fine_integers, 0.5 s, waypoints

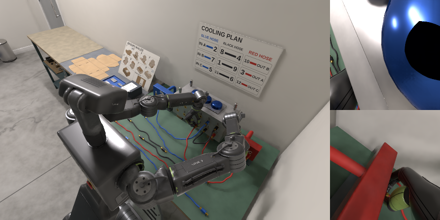R 587 -338 87, -1 7 -100, -4 -100 -6, 9, tips 10 38 123, 24 63 125, 6 62 125, -10 43 56, -22 42 50. L 591 -58 77, 2 -53 -85, 16 -83 53, 9, tips 14 -35 124, 25 -60 126, 5 -59 125, -10 -43 56, -22 -42 51. Base. Camera -84 -413 922, 52 49 -70, 70 -72 2
58660,-33850,8701,-30756,659,248,918,1013,3797,12308,2355,6273,12498,597,6158,12516,-1005,4332,5572,-2178,4222,5041,59091,-5820,7734,25711,2156,-371,932,1397,-3516,12376,2503,-5999,12587,517,-5898,12499,-995,-4295,5605,-2190,-4186,5077,0,0,0

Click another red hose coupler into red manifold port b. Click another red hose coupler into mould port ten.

59527,-33595,8949,-30716,466,-41,0,1814,6409,11153,2185,5001,12009,568,4850,11931,-1037,4273,5599,-2138,4223,5036,59495,-5784,7533,25706,1831,105,0,1844,-6420,11079,2099,-4217,11890,502,-4506,11806,-1012,-4287,5596,-2121,-4106,5143,33,0,12
